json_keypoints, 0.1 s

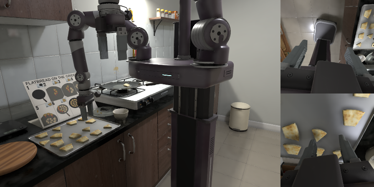R 268 -403 80, -1 0 -100, -84 -54 1, 56. L 351 6 425, 0 0 -100, 0 -100 0, 94. Base. Camera 709 532 464, -64 -72 -26, -74 67 -4
{"right": {"points": [269.7, -403.8, 199.6, 300.4, -382.7, 79.4, 236.5, -423.7, 79.8]}, "left": {"points": [351.1, 5.5, 544.8, 351.0, -51.3, 424.7, 351.0, 62.7, 424.9]}, "base": [0.0, 0.0, 0.000]}

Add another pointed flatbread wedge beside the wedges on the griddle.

{"right": {"points": [288.9, -393.7, 181.5, 319.8, -371.6, 61.5, 257.3, -414.9, 61.5]}, "left": {"points": [350.9, 5.4, 544.8, 350.8, -51.5, 424.8, 350.8, 62.5, 424.9]}, "base": [0.0, -0.3, 0.000]}
